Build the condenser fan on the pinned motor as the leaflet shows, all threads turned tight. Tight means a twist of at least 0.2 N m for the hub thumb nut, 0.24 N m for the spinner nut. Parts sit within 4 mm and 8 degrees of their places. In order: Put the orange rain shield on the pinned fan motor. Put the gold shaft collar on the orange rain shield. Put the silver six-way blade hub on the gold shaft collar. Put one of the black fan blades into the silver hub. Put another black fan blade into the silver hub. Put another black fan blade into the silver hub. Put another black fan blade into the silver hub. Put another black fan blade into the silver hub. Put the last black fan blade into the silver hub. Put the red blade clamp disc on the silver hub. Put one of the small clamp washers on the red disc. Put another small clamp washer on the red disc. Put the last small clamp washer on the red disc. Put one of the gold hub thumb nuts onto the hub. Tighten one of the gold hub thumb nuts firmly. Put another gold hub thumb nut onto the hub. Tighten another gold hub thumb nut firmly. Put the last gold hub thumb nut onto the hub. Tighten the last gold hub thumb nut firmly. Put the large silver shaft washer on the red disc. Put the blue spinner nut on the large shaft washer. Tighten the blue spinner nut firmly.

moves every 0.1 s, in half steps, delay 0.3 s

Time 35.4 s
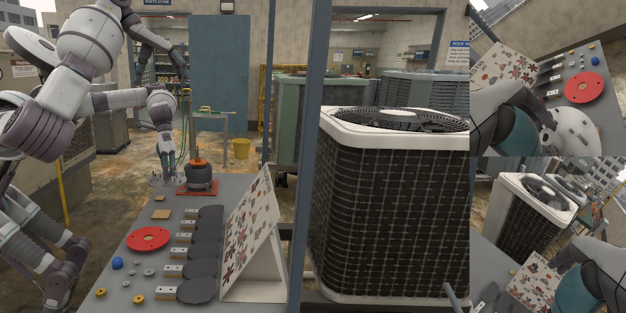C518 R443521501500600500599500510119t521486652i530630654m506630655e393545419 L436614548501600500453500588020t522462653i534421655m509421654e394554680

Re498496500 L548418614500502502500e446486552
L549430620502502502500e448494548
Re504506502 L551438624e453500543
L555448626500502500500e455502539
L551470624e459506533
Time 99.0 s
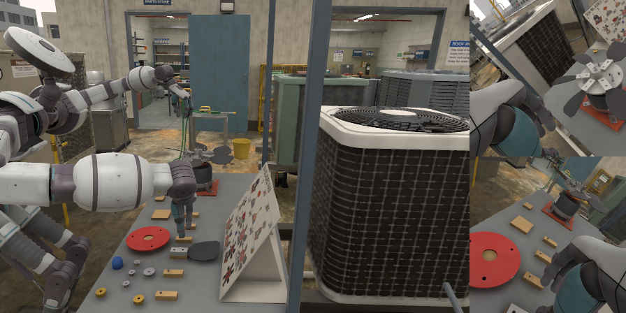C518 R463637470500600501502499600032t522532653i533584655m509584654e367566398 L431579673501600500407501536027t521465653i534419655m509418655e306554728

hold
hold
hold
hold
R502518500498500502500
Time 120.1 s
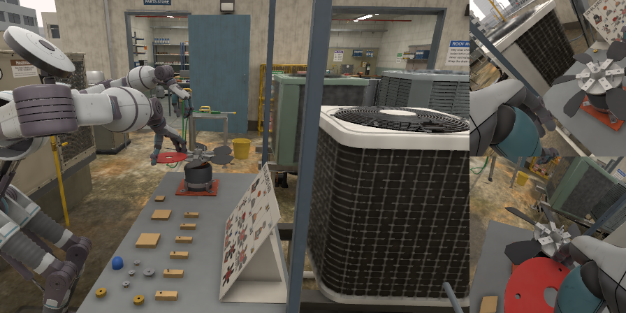C518 R435604561499600499551501586119t522474645i531641647m506639650e398533428 L431579673501600500407501536027t521465653i534419655m509418655e306553728

R562478617e556492618
R566494613e550502612
R563522595e543514599
R553546572e534528577
R531556538e523530546
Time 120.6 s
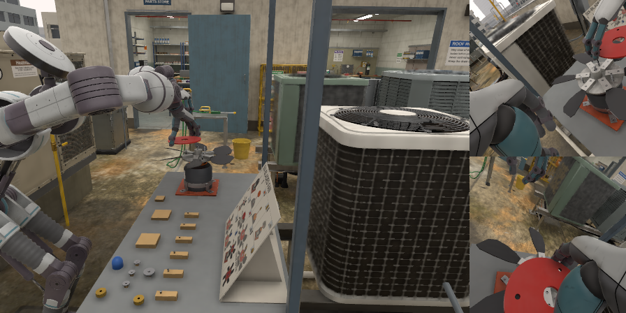C518 R446595588499600499550501587119t522474645i530641647m506639650e413525457 L431579673501600500407501536027t521465653i534419655m509418655e306553728

R515546513e511524515
R504526498
R500510494500500498500
hold
hold
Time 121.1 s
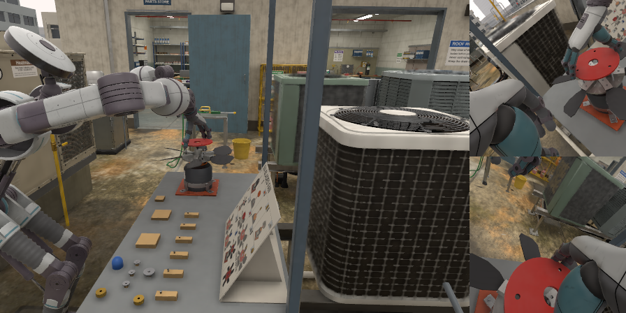C518 R458603608499600500550501587119t522474645i530641647m506639650e421530475 L431579673501600500407501536027t521465653i534419655m509418655e306553728

R502508500504498506500
R504516500507498513500
R504524498
R502520498
R498514500
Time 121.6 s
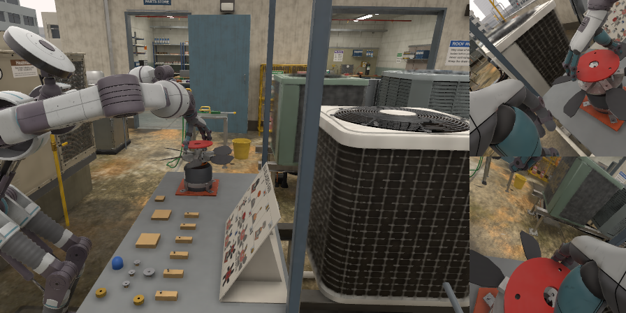C518 R458605608498600500549501587119t522474645i530641647m506639650e421532474 L430579673501600500407501536027t521465653i534419655m509418655e306553728

R498510500500500500500
R498516500
R500524498e502506502
R500528500e502506502
R500526500e502506502
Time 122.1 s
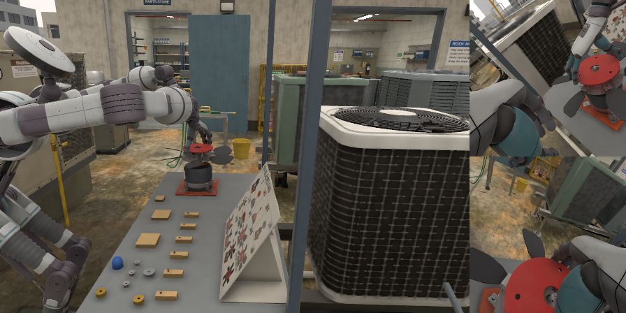C518 R459610608494600503549501587119t522474645i530641647m506639650e422537474 L431579673501600500407501536027t521465653i534419655m509418655e306553728

hold
R500504500
hold
hold
R500500500t500504501i499495502m501495501
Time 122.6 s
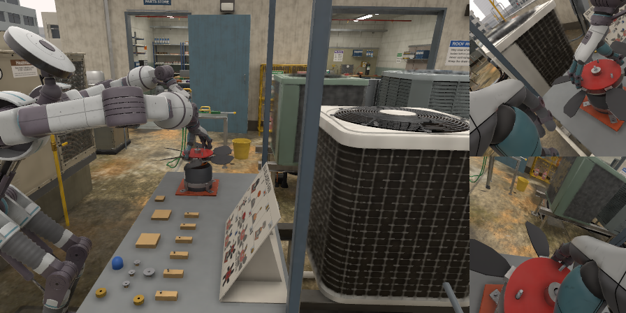C518 R458616607494600503549501587119t522474645i530641647m506639650e423539474 L431579673501600500407501536027t521465653i534419655m509418655e306553728

Rt500501501i500498501m500498501
Rt500499500i500501500m500501500
Rt498499499m500501499
Rt499499499i500500499
Rt500499499i500500499m500501499
Rt501497498i500503497m500503498
Rt499494496i500507494m500507493
Rt499495496i499505496m500507494
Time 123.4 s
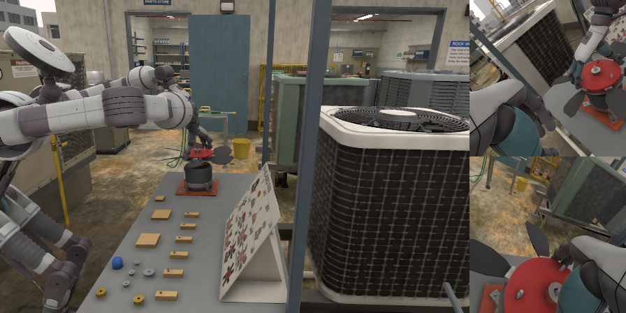C518 R458616608494600503549501587119t521472644i531643646m506641649e423539474 L431579673501600500407501536027t521465653i534419655m509418655e306553728

Rt499499499
R500498500
R500480500
R500462500
R500450500t501500500
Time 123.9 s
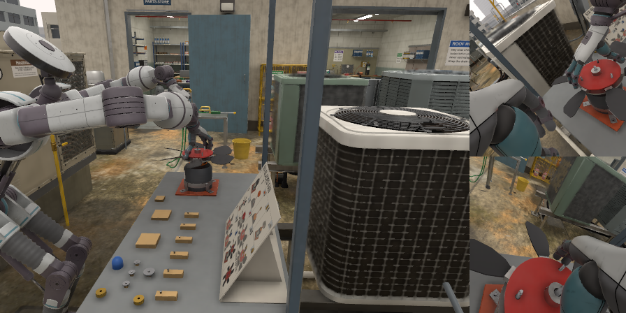C518 R458616607494600503549501587119t520467640i530649641m506649642e423539474 L431579673501600500407501536027t521465653i534419655m509418655e306553728

R500454500
R500470500
hold
hold
hold
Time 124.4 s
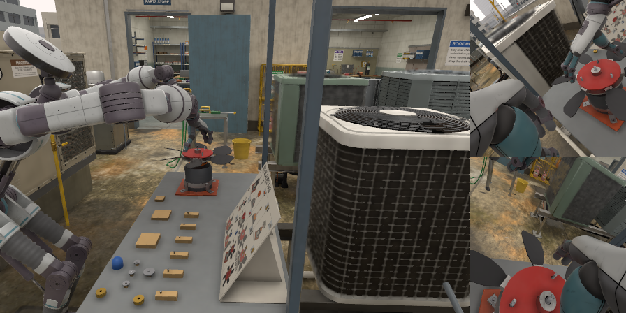C518 R458606607494600503549501587119t521468641i530648641m506649642e422536473 L430579673501600500407501536027t521465653i534419655m509418655e306553728

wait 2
Rt500502502i501497503m500499501
Rt504507505i502493507m501494505
Rt499513509i503487510m502488509
Rt499515508i503484509m503485510
Rt502512506m502487507
Rt501507503
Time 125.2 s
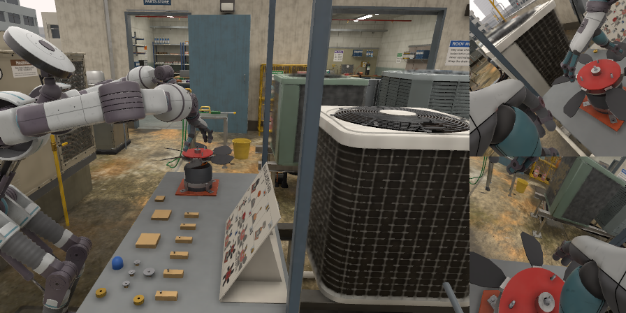C518 R458606607494600503549501587119t522470643i531646644m506647644e422536473 L431579673501600500407501536027t521465653i534419655m509418655e306553728

Rt500503501i500498501
Rt498501500
R500498498t499502500i500494501m500497500
R500484496t499504501i500491501m500494500e496486498
R497466488t500507501i500489500m500491500e491478487
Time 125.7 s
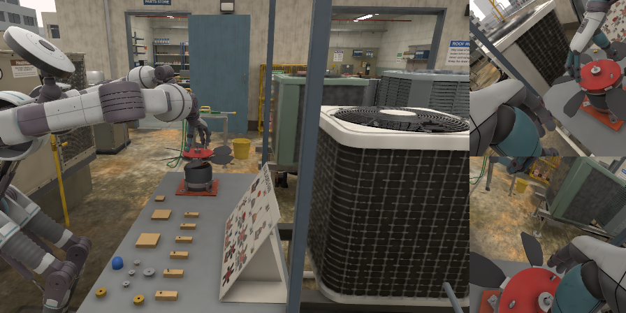C518 R458606608494600503549501587119t523486652i534631653m509630654e422536473 L431579673501600500407501536027t521465653i534419655m509418655e306553728

R491448457500502500500t500510501i500490500m500490500e479474454
R484444421500506500500t500511500i500490500m500490500e468476423
R482452386500510500500t499511500i500490500m500490500e453476396
R478472368498512500500t500510500i500490500m500489500e444484384
R476492362498516502500t500510500i500490500m500489500e437494379
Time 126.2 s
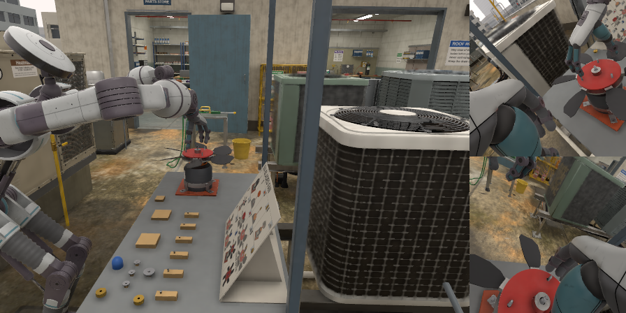C518 R458602606494600503549501587107t522492653i533618654m509622654e420532470 L431579673501600500407501536027t521465653i534419655m509418655e306553728

R474502362498518502500t500511500i500489500m500489500e430502381
R474512362498520502500t500511500i500489500m500489500e426510386
R474516362496522500500t500511500i500489500m500489500e420512390
R474522362496522500500t500510500i500489500m500489500e416522394
R474526364496522500500t500510500i500489500m500489500e411532397
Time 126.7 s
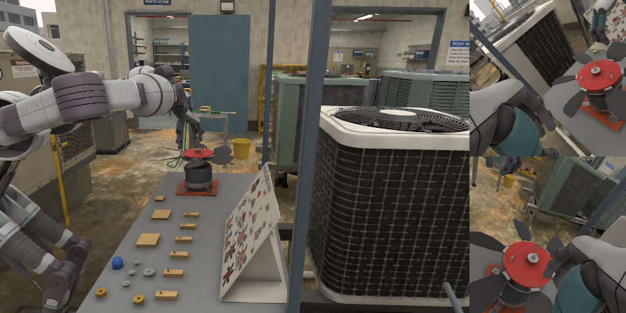C518 R452594572495600503559500581070t521511653i533600655m509604654e406529441 L431579673501600500407501536027t521465653i534419655m509418655e306553728

R476526364496524500500t500509500i500495500m500489500e407538403
R476532364496524502500t500509500i500495500m500496500e402544409
R476534364496522502500t500508500m500496500e396544414
R476536364498522500500t500503500m500497500e389548422
R476536366496522500500m501500500
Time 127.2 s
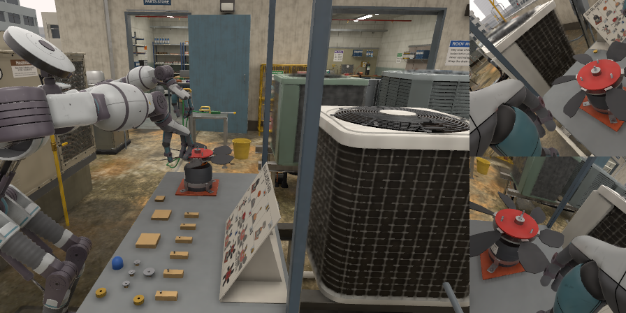C518 R446599538497600503574501567037t521527653i533584655m509586654e384536413 L431579673501600500407501536027t521465653i534419655m509418655e306553728

R476538368496524500500t500503499i500497499m500499499
R476542368496524500500t500501500i500499500m500499500
R476544368498522500500t500501500m500499500
R476544368498522500500t500504499i500499500m500498500
R475546370498522500500t500501500i500501500m500499500
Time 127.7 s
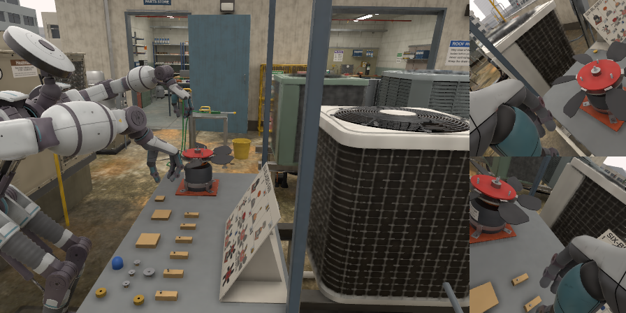C518 R440608504497600502586502551027t522533653i533581654m509583654e356549393 L430579673501600500407501536027t521465653i534419655m509418655e305553728

R477550372496522498500t500501500i500499500
R477552372496522498500t500499501i500501501e388552490
R477554372498522500500i500501500e392554494
R477556374498520500500
R477564378498518500500
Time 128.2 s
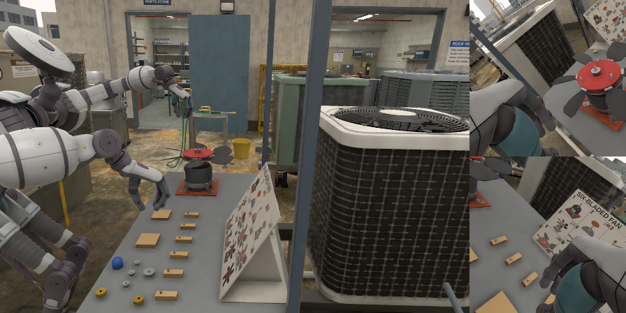C518 R435618474498600502594501535024t522536653i533580654m509580654e325564384 L430579673501600500407501536027t521465653i534419655m509418655e306553728

R477570382498514500500e417528506
R480576396498508500500e435524507
R484578415498506500500e453520507
R490568447
R496550478
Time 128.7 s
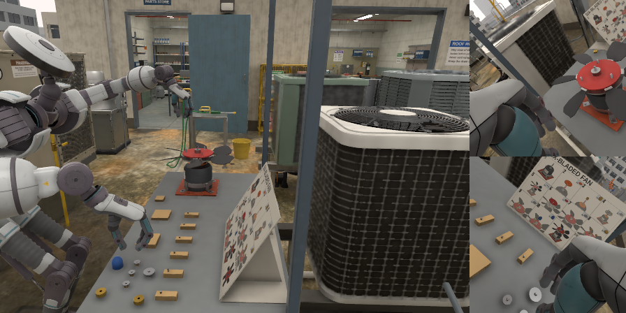C518 R429635439499600501598501518025t522535653i533581654m509581654e300575384 L430579673501600500407501536027t521465653i534419655m509418655e306553728

R500526498
R502508502
R500500502
hold
hold
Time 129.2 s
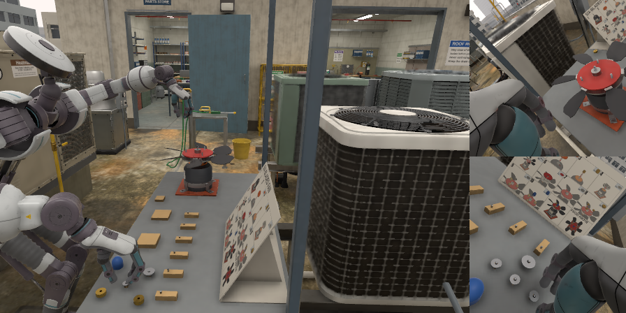C518 R426650427499600501599501515025t522535653i533581654m509581654e295577385 L431579673501600500407501536027t521465653i534419655m509418655e306553728

hold
R503514512500500498500
R503528520
R503538518
R501536510
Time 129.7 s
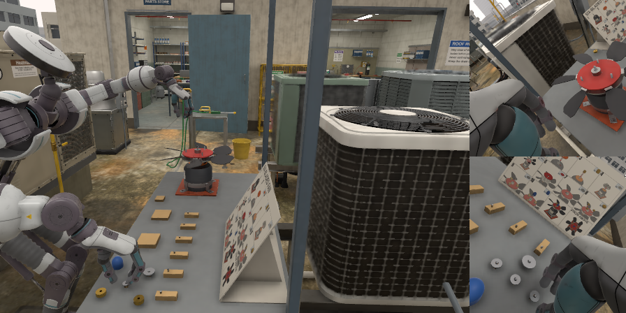C518 R426650427499600500599501515025t522535653i533581654m509581654e295577385 L431579673501600500407501536027t521465653i534419655m509418655e306553728

R500524504
hold
hold
Rt500502500i500499500m500499500
Rt500505500i500496500m500496500
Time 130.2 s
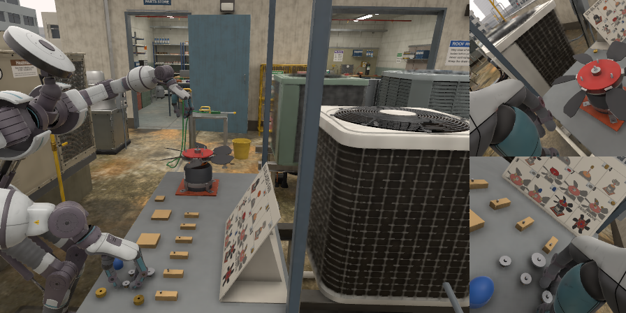C518 R427657430500600500599500515025t521536653i533581654m509581654e298575384 L431579673501600500407501536027t521465653i534419655m509418655e306553728

Ri500496500
Rt500506500i500495500m500496500
Rt500506499i500495500m500496500
Rt500506499i500495500m500496500
Rt500506499i500495500m500496500
Rt501500500i500495500m500501500
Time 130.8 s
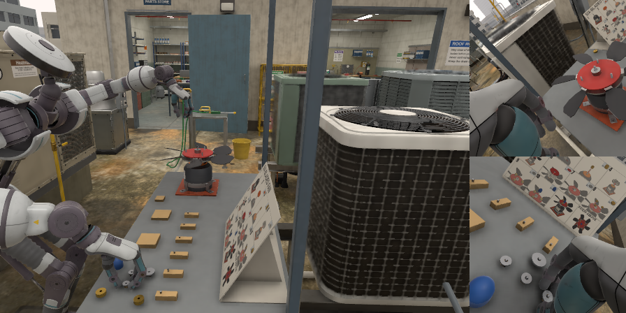C518 R427657431500600500599500515017t521539654i533577655m509576654e298575384 L430579673501600500407501536027t521465653i534419655m509418655e306553728

Rt501503499i500499499m500500499
Rt501506498i499499499m500498499
Rt501510497i499498498m500496498
Ri499496499m500496499
hold
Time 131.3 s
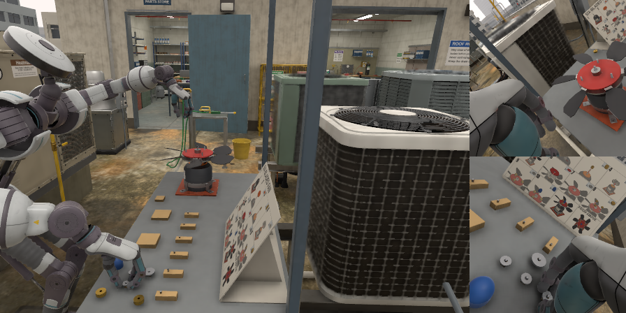C518 R427657431500600500599500515011t521541653i534571655m509574654e298575384 L430579673501600500407501536027t521465653i534419655m509418655e306553728

hold
R502486500
R502464504
R508430525
R512406551
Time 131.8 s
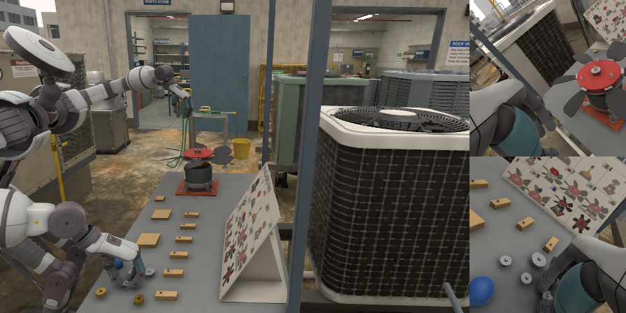C518 R427657431500600500599500515009t521543653i533572654m509573654e298575384 L430579673501600500407501536027t521465653i534419655m509418655e306553728

R522400584e546490495
R526410604e573484495
R531422619e593472495
R531434625
R533440629
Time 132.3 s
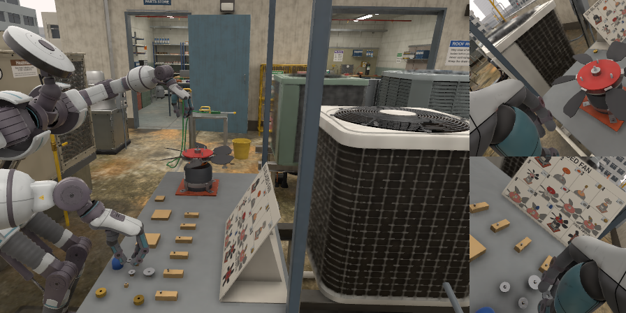C518 R429640440500600500599500515009t521543653i533572655m509573654e301574384 L430579673501600500407501536027t521465653i534419655m509418655e306553728

R533448631
R532452633502498500500
R532454633e638436538
R532458635e641428548
R532458635
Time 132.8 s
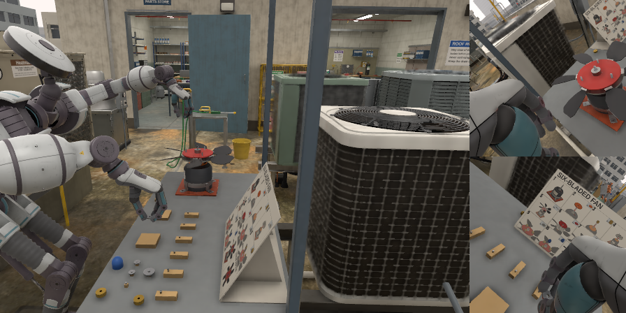C518 R436624468500600500599500515009t521543653i533572655m509573654e330563385 L431579673501600500407501536027t521465653i534419655m509418655e306553728

R532464637
R532464639
R534468637e629438596
R534470637e621438605
R534472637e612446612
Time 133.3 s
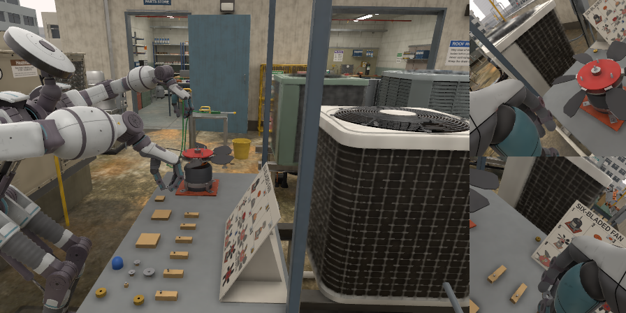C518 R444613502500600500599500515009t521543653i533572655m509573654e365546398 L431579673501600500407501536027t521465653i534419655m509418655e306554728

R532474639e604458618
R532474639e593462621
R532478639e585468627
R532482639e577474630
R534486639e569480631
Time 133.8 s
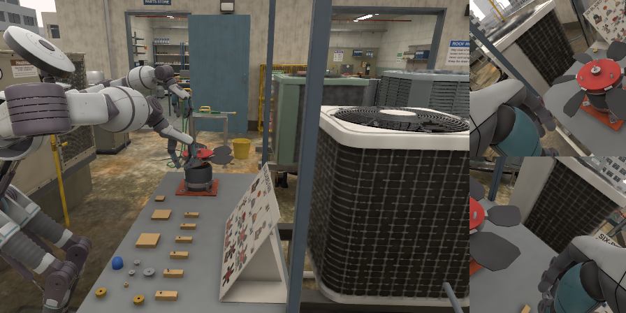C518 R453605540500600500599500515009t521543653i533572655m509573654e395532426 L431579673501600500407501536027t521465653i534419655m509418655e306553728

R534488639t500507498e560486633
R532494633e551494628
R528506612e540504611
R520516586e530512588
R513526545e518518549
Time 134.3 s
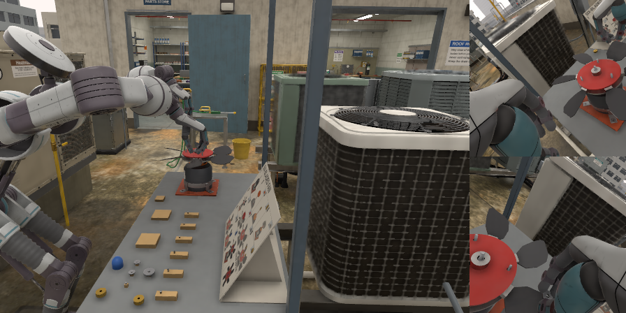C518 R460600572499600500599501515009t521543653i533572655m509573654e414525459 L431579673501600500407501536027t521465653i534419655m509418655e306553728

R505532512e509516517
R502524496e504514500
hold
R500500498
hold
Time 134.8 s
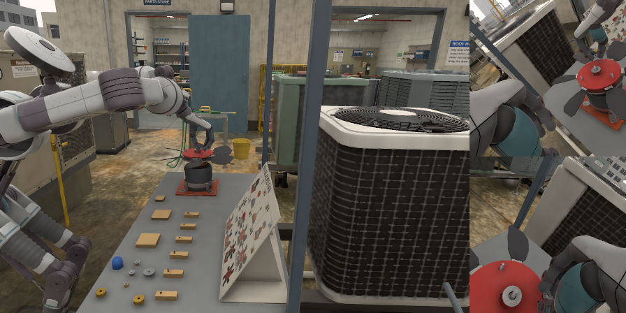C518 R466605595500600499599500515009t521543653i533572655m509573654e421528478 L431579673501600500407501536027t521465653i534419655m509418655e306553728

hold
R500504498
R500508498
R500510498
R502510500
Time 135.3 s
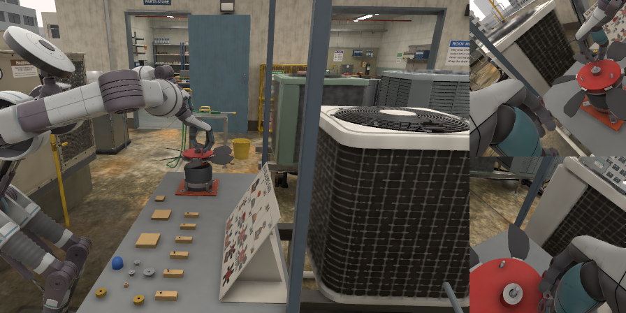C518 R466606594500600500599500516009t521543653i533572655m509573654e421529478 L430579673501600500407501536027t521465653i534419655m509418655e306553728

R500510500498500500500
R500510500
R500510500
R500512500
hold
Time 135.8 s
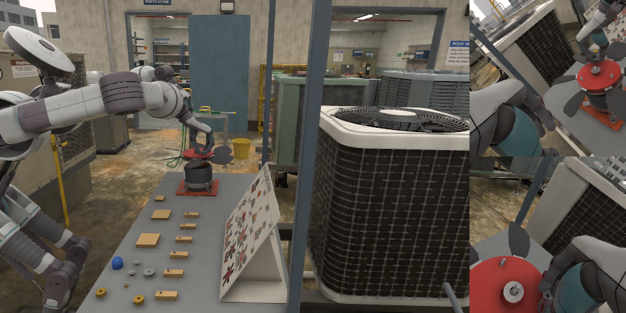C518 R466608594500600500599500515009t521543653i533572655m509573654e422530478 L431579673501600500407501536027t521465653i534419655m509418655e306553728

hold
hold
hold
Rt500503499i500498499m500498499
Rt500499500i500499500m500499500
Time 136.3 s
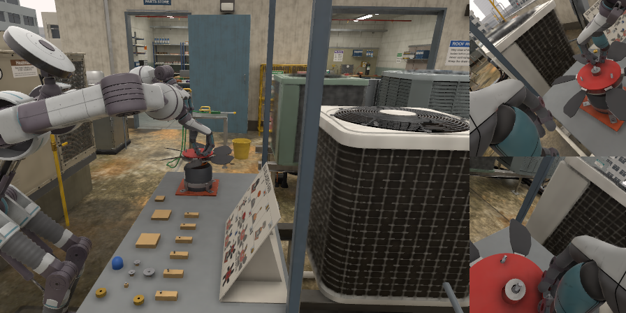C518 R466610594500600499599500516009t521543653i533572655m509573654e422531478 L431579673501600500407501536027t521465653i534419655m509418655e306553728

Ri500501500m500501500
hold
Rt500499500i500502500m500502500
Ri500502500
Rt500496500i500505500m500504500
Rt500496500
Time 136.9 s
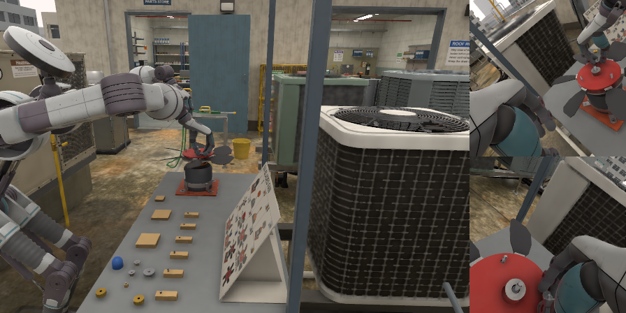C518 R466610594500600499599500516012t521541653i534573655m509574654e422531478 L431579673501600500407501536027t521465653i534419655m509418655e306553728

Rt500496500
Rt500497500i500501500
R500492500
R500476500
R499460490i500503500m500502500e489474485
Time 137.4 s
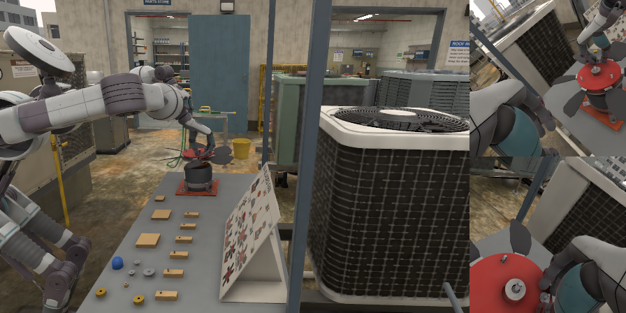C518 R466610594500600499599500516021t521537653i534578655m509578654e422531478 L431579673501600500407501536027t521465653i534419655m509418655e306553728

R492450473e482468469
R484454441500498500500e475476436
R473474404500494500500e463490397
R471496376500490500500e452502368
R466514365500484502500e442520357
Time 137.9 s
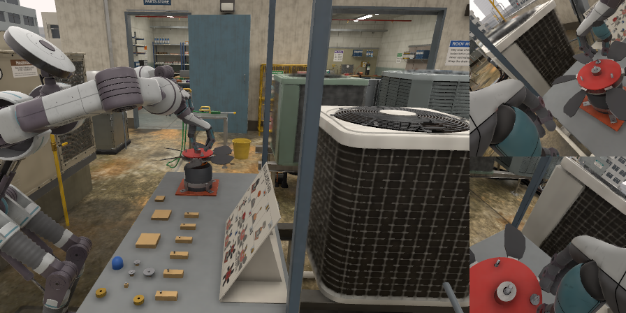C518 R465602591500600499599500516024t521536653i534580655m509580654e420527475 L431579673501600500407501536027t521465653i534419655m509418655e306553728

R466522365500482502500e434530359
R465530369500480502500e424538358
R467532371500478502500e416542366
R467536371500478502500e407546373
R467538369500478502500e397548378
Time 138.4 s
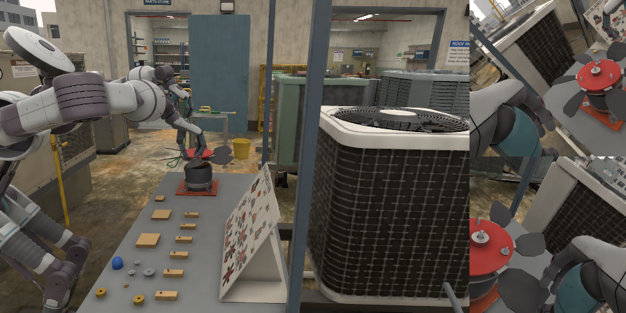C518 R457603559501600500596499527024t521536653i534581655m509580654e408529444 L431579673501600500407501536027t521465653i534419655m509418655e306553728

R465540369500480502500e390548390
R465542371500480502500
R467542373500478500500
R467544373498478502500
R467546373498478502500
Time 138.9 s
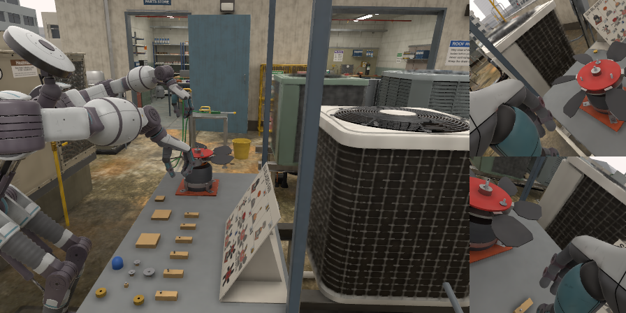C518 R448612527500600500589500545024t521536653i534581655m509580654e383540412 L431579673501600500407501536027t521465653i534419655m509418655e305553728

R469548373500478502500
R469550373500480500500
R467552375500480500500
R467552377498478502500
R469556377498480502500
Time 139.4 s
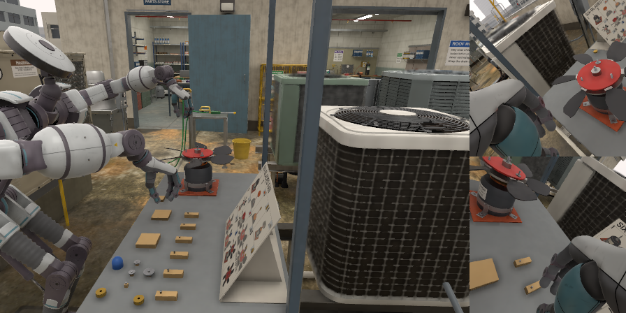C518 R440624494500600500579500562024t521536653i534581655m509580654e351556391 L431579673501600500407501536027t521465653i534419655m509418655e306553728

R471558378500484502500e409530489
R470562388500488500500e418528492
R475562402498492500500e436524495
R481558430e464516499
R491548463
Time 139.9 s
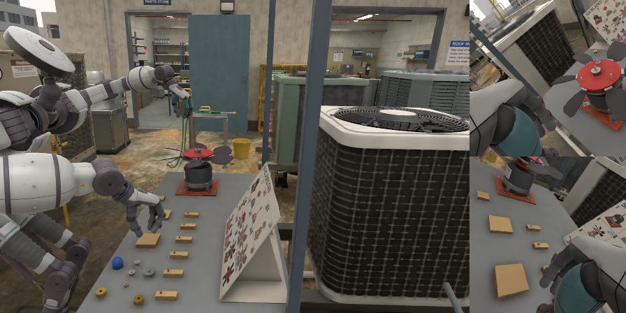C518 R433636466500600500569500573024t521536653i534581655m509580654e324566384 L431579673501600500407501536027t521465653i534419655m509418655e306553728

R499532490
hold
hold
hold
hold
